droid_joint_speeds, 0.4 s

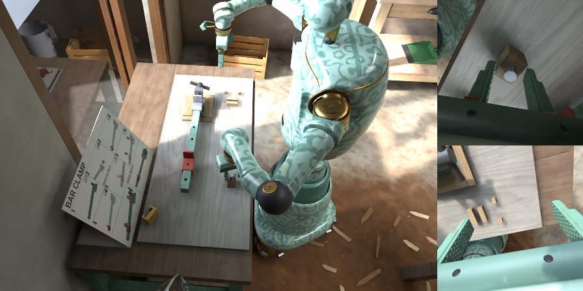R joints 86 63 -78 117 -132 116 15, 420 -296 197, 1 0 -100, -1 -100 0, 110. L joints 85 62 -104 130 -137 90 -23, 342 254 75, 0 1 -100, 92 38 1, 40. Torso joints 355. Base. Camera 339 975 1171, 5 -62 -79, -100 -8 0

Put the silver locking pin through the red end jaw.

[0.00, 0.00, 0.00, 0.00, 0.00, 0.00, 0.00, 0.00, -0.01, 0.00, -0.01, 0.01, -0.03, -0.01, 0.02, 1.00, 0.000, 0.000, 0.000, 0.000]
